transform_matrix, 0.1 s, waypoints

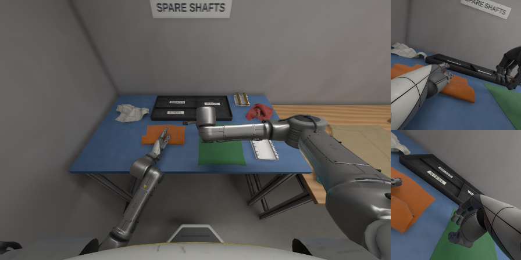R 627 -26 74, 0 0 -100, 100 -1 0, 26, tips 15 30 134, 25 72 135, 6 72 135, -11 72 132. L 573 121 12, 42 -72 -55, -90 -38 -20, 38, tips 30 -104 102, 29 -155 105, 5 -162 115, -19 -156 106. Base. Head 0 48. Camera 133 0 629, 67 0 -75, 0 -100 0
right matrix: 0.008 1.000 -0.004 0.627 1.000 -0.008 0.000 -0.026 0.000 -0.004 -1.000 0.074; gripper: 0.026; thumb: 0.015 0.030 0.134; index: 0.025 0.072 0.135; middle: 0.006 0.072 0.135; ring: -0.011 0.072 0.132
left matrix: 0.061 -0.903 0.424 0.573 -0.586 -0.377 -0.718 0.121 0.808 -0.205 -0.552 0.012; gripper: 0.038; thumb: 0.030 -0.104 0.102; index: 0.029 -0.155 0.105; middle: 0.005 -0.162 0.115; ring: -0.019 -0.156 0.106
base: 0.000 0.000 0.000
head: 0.001 0.838

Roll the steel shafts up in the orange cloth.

right index: 0.025 0.073 0.136; middle: 0.007 0.072 0.135
left matrix: 0.080 -0.909 0.409 0.573 -0.578 -0.377 -0.724 0.120 0.812 -0.179 -0.555 0.010; middle: 0.005 -0.165 0.110; ring: -0.022 -0.154 0.108
base: -0.001 0.000 0.001
head: -0.002 0.837
